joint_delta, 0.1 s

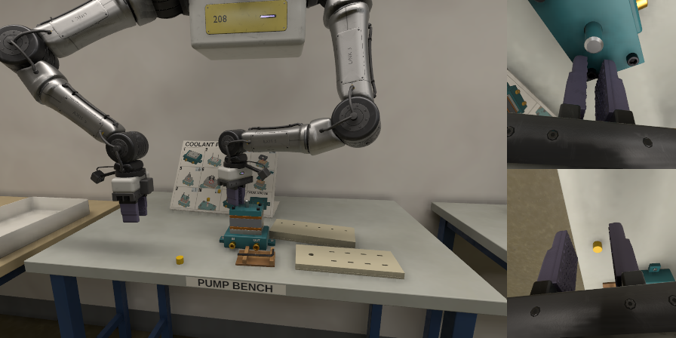R joints 46 53 -118 112 27 -53 -4, 220 -271 990, 0 0 -100, -100 -8 0, 34. L joints 22 10 -111 102 17 -85 -17, 70 -38 986, 0 0 -100, 80 -60 0, 12. Torso joints 708. Base. Camera 817 111 1240, -97 -13 -21, -13 99 -1

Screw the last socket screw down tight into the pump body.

L500501500501500500500488 B500500500
